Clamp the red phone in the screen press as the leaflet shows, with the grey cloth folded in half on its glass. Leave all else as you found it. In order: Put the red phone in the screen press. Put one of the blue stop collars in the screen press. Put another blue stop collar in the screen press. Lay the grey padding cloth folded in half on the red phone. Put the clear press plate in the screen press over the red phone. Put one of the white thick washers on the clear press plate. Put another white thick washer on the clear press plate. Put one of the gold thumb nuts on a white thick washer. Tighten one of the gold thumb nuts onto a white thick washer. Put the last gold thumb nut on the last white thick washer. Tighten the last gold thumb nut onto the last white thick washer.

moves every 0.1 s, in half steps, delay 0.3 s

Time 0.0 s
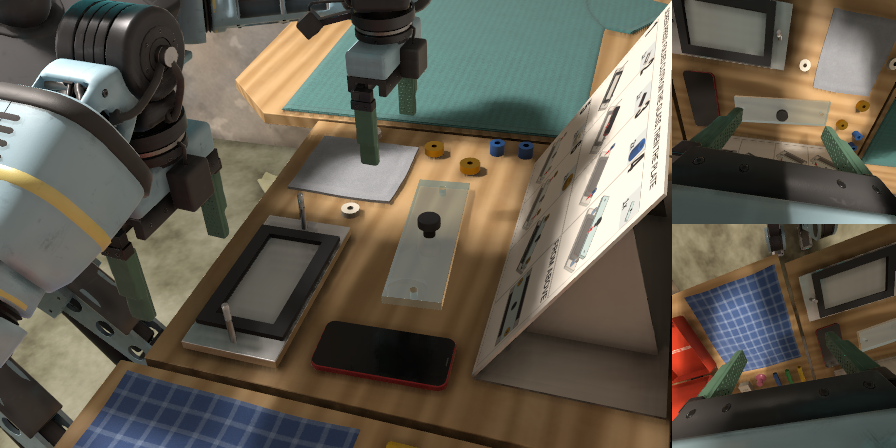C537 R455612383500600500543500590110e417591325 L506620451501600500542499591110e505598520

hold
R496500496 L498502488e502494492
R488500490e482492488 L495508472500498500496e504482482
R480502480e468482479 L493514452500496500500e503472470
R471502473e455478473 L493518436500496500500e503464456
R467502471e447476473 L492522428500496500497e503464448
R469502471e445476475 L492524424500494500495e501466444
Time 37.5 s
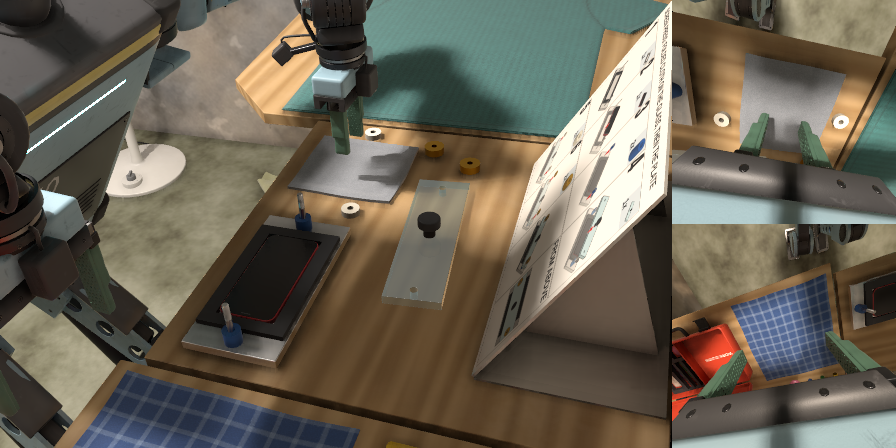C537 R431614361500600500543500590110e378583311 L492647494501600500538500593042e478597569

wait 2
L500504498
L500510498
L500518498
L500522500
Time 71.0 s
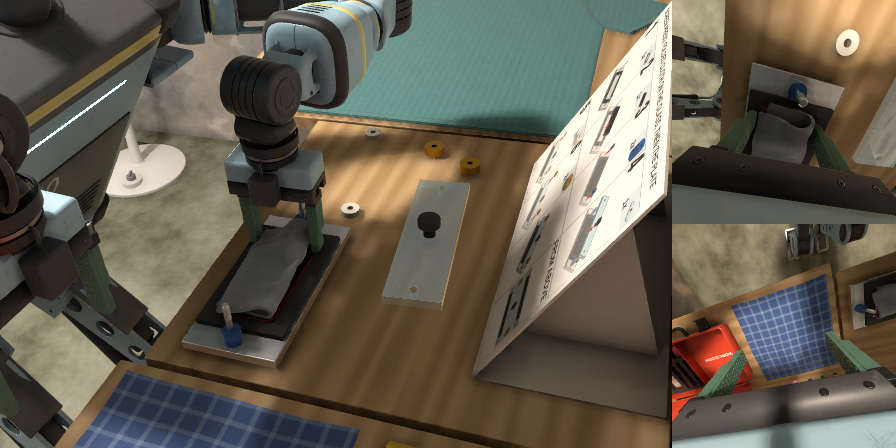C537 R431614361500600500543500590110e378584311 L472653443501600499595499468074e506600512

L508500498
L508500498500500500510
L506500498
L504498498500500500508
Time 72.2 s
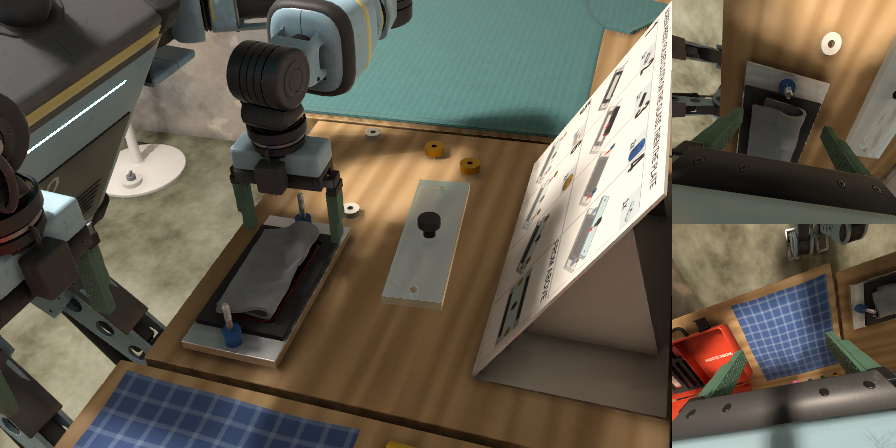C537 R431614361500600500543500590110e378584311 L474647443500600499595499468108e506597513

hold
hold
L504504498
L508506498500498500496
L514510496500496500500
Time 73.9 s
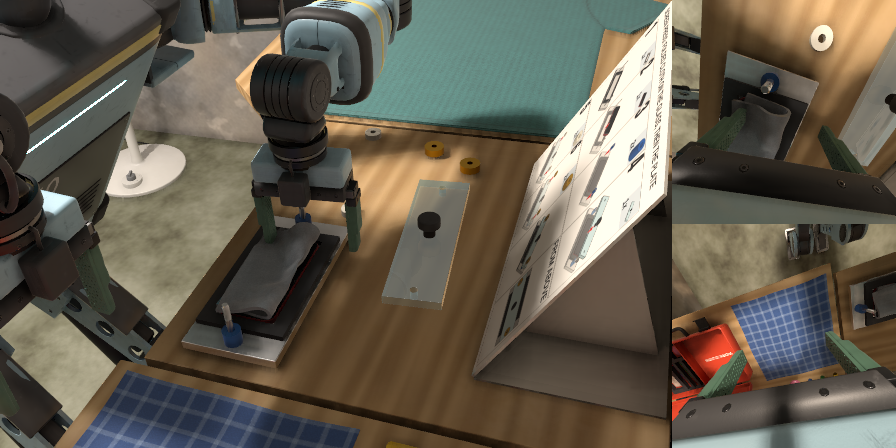C537 R431614361500600500543500590110e378584311 L480651441500600499597500474101e506599513

L508500502
hold
hold
hold
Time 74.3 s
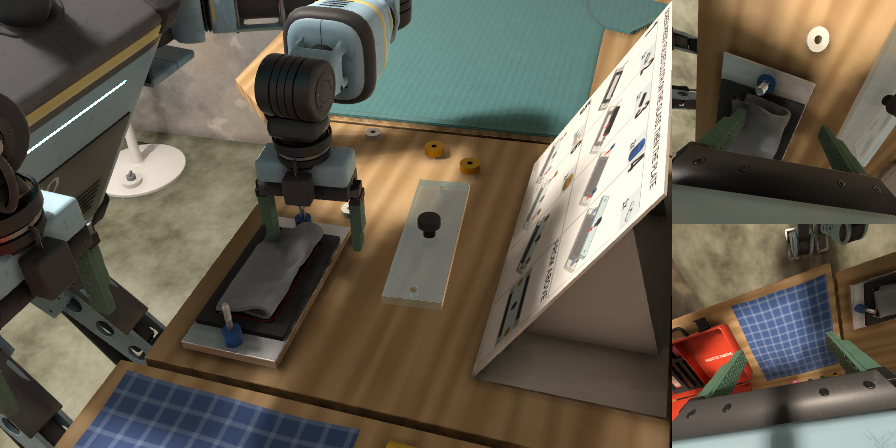C537 R431614361500600500543500590110e378584311 L481651441500600499597500474101e506599514

L498500500
L494500498
L492502496
L492502496
L492500496
L492500496
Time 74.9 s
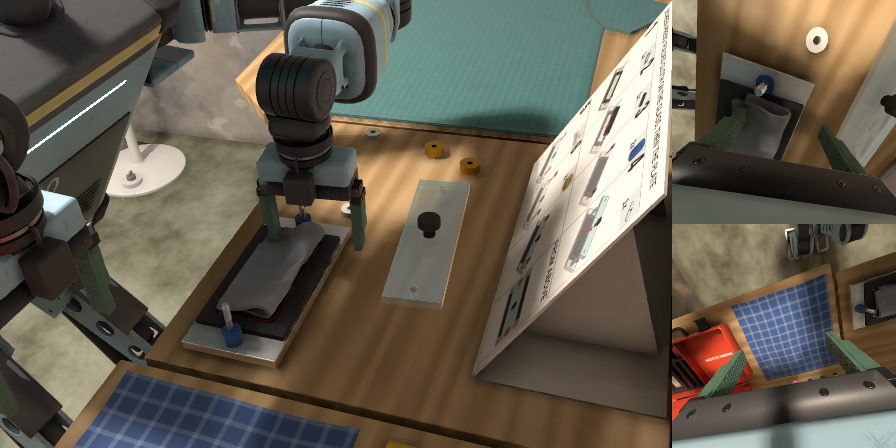C537 R431614361500600500543500590110e378584311 L481651441500600499597500474101e506599514

hold
L498498500
L500492500
L500488500
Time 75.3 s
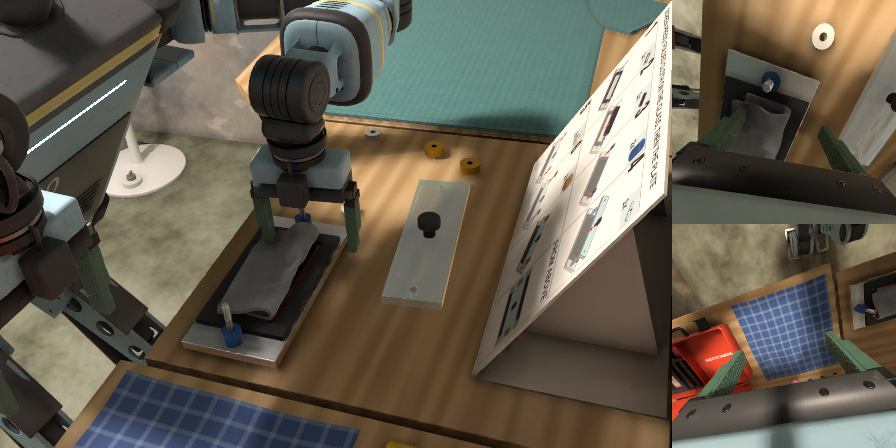C537 R431614361500600500543500590110e378584311 L479651440500600499597500474101e506599512

L500482500
L500476500
L502472502500496500500
L502474504500492500500
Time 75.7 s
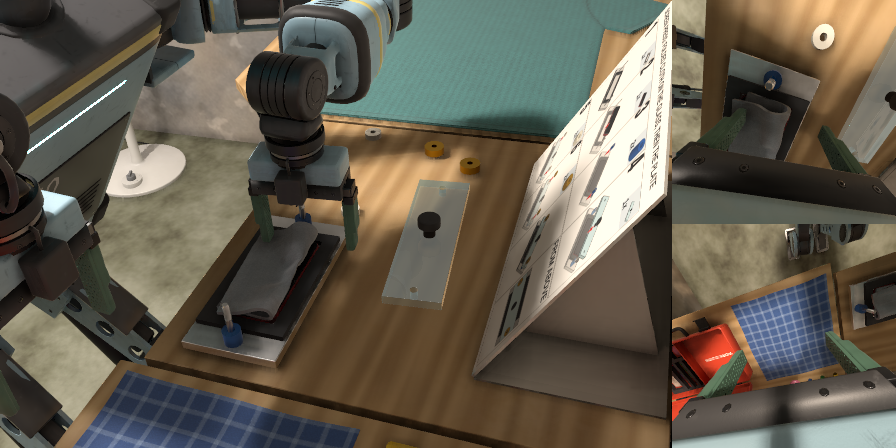C537 R431614361500600500543500590110e378584311 L479649440500600499597500474101e506598512

L502484502
hold
hold
L506486498500494500494
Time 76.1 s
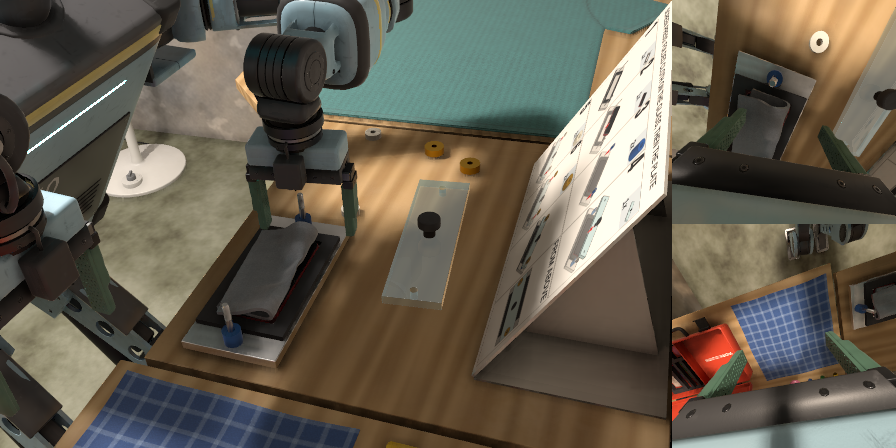C537 R431614361500600500543500590110e378584311 L479644440500600499597499477101e506595512

L510470496500486500487
L518466496500478500500
L524470499500472500496
L528484503500466500500e498484512
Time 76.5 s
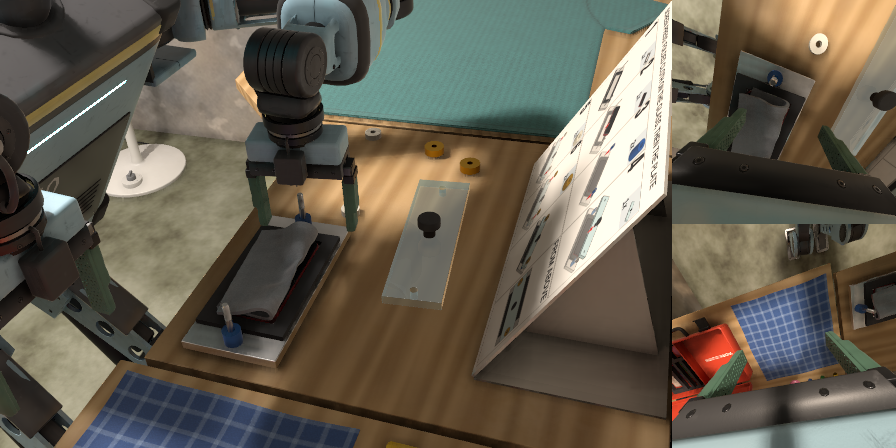C537 R431614361500600500543500590110e378584311 L480643440500600499598499479099e506594512

L528496505500464500496
L530500507500464500500
L530502507500464500497
L530502505500464500500
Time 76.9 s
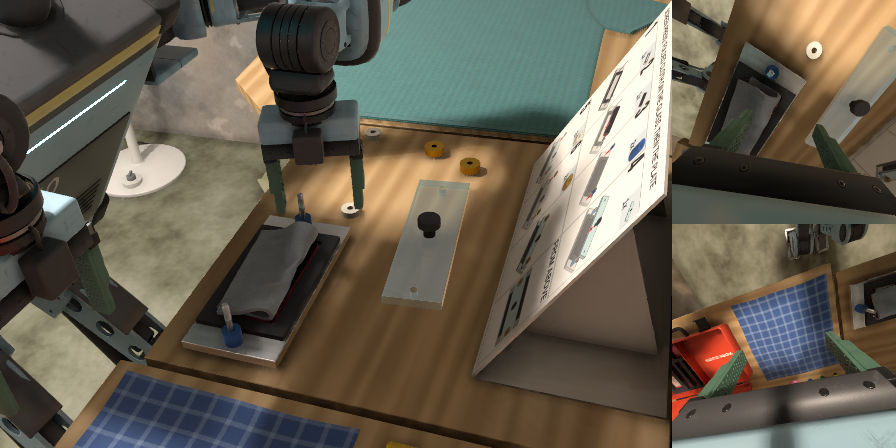C537 R431614361500600500543500590110e378584311 L485637440501600499600499500084e506591514

L530502505500466500496
L532500507500466500500
L532500507500464498496
L530500507500464498500
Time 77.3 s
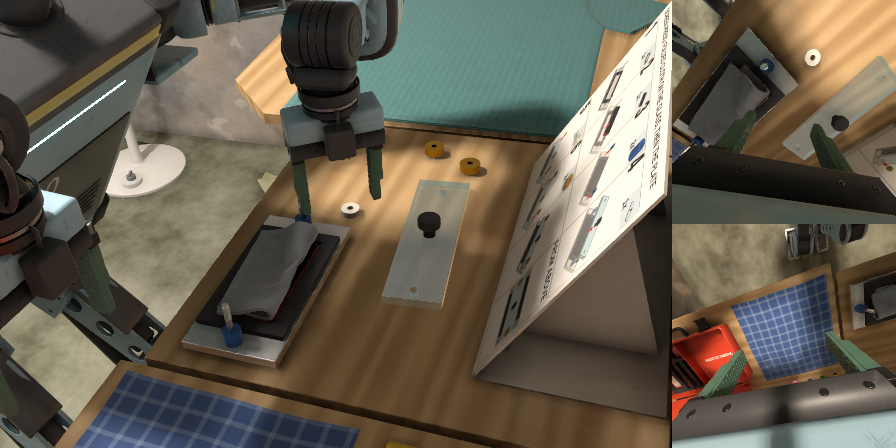C537 R431614361500600500543500590110e378584311 L491637442501600499596500527077e506591517

L530500505500466500496
L530500505500466500500e498492510
L530502507500464500496
L530502507500464500500
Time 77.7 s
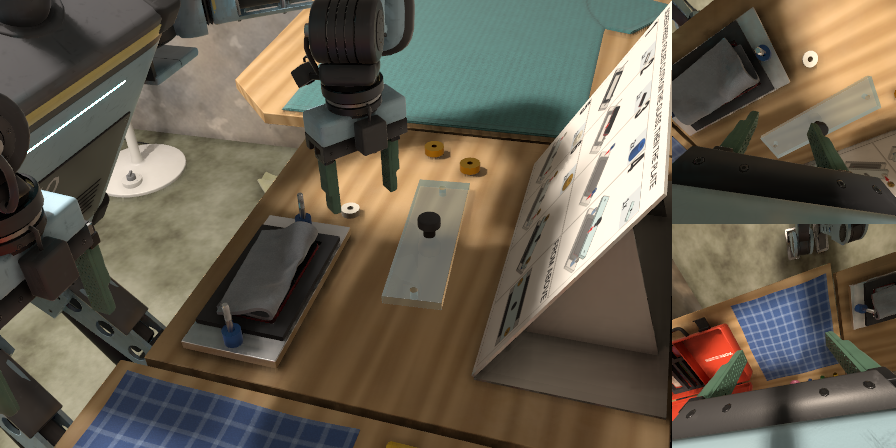C537 R431614361500600500543500590110e378584311 L498637444501600500584499554065e505591520

L530502507500464500496
L530502507500466500500
L530502507500466500497
L530504507500464500500
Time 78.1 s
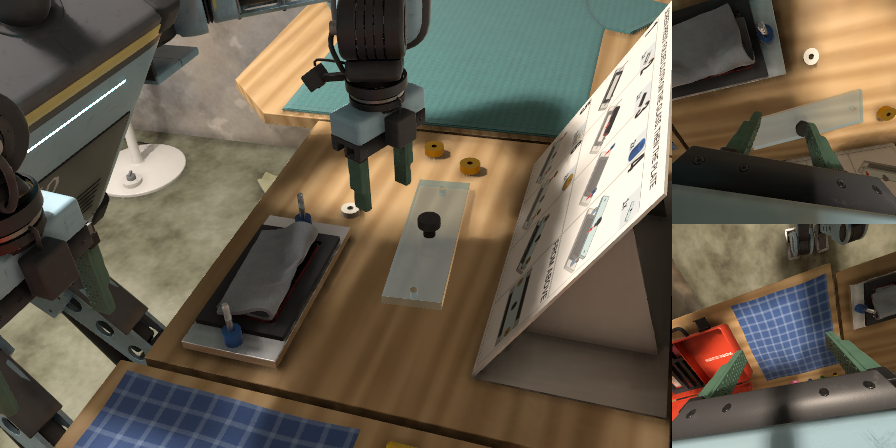C537 R431614361500600500543500590110e378584311 L504637445501600500569499572061e505590521

L530510505500464500500
L532522505500466500500
L530534503500468498500
L522550501500478498500
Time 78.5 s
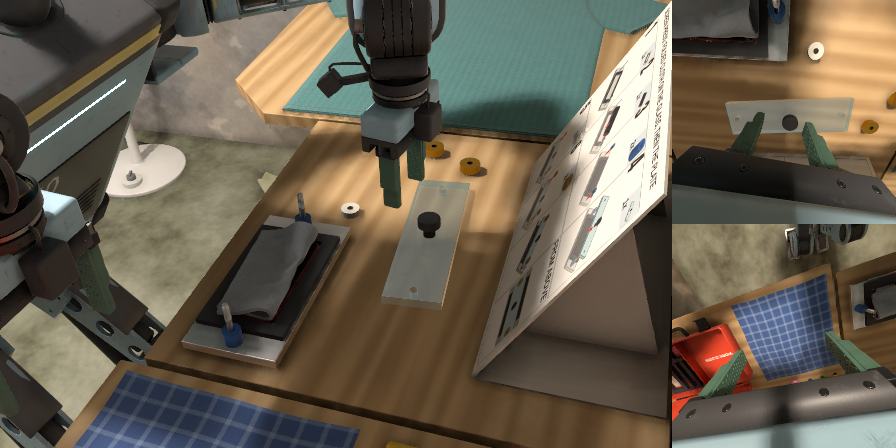C537 R431614361500600500543500590110e378584311 L511638447501600500545499589054e505591523

L510562500500490500503
L504554500
L500538500500500500497e500510500
L498520500
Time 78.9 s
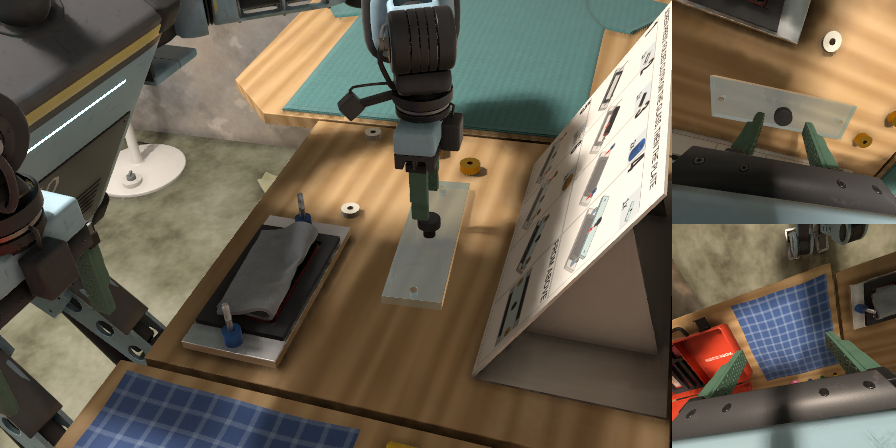C537 R431614361500600500543500590110e378584311 L516645448501600500527499596054e505594523

hold
hold
hold
hold
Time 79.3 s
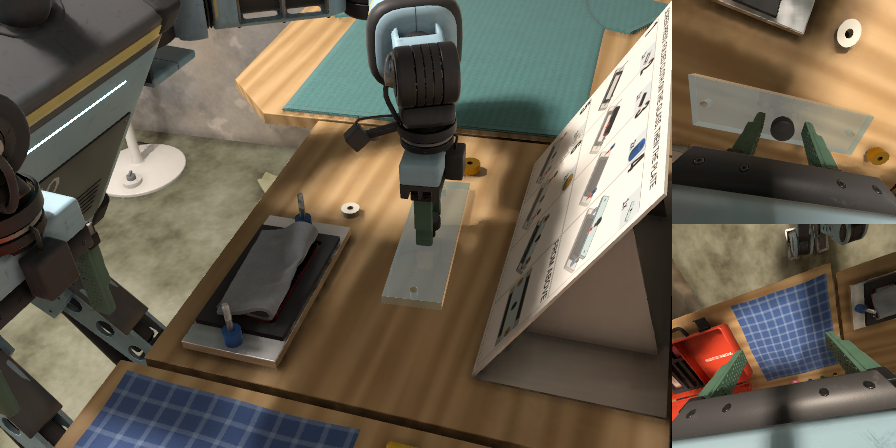C537 R431614361500600500543500590110e378584311 L516654448501600501526499597052e505598523

hold
L500500500500500500460
L500500500500500500460
L500500500500500500460
L500500500500500500467
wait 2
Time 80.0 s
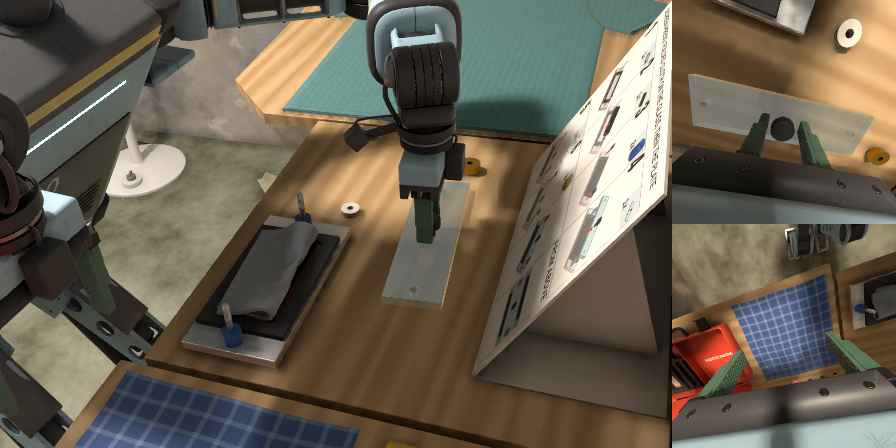C537 R431614361500600500543500590110e378584311 L516654448501600501526499597029e505598523

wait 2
L500486500
L500470500
L498450500
L492438498
L482436494
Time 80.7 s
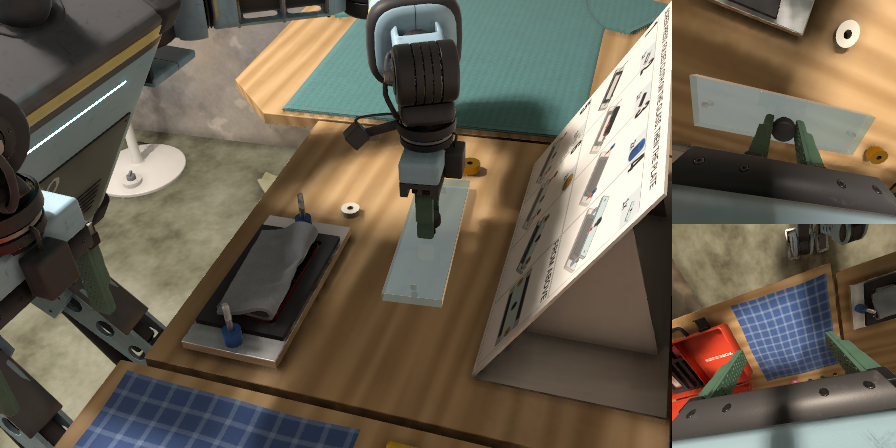C537 R431614361500600500543500590110e378584311 L516651448501600501526499597029e505597523

L470442493500502500500
L462450489
L458454485500502500500
L450468483500502500500
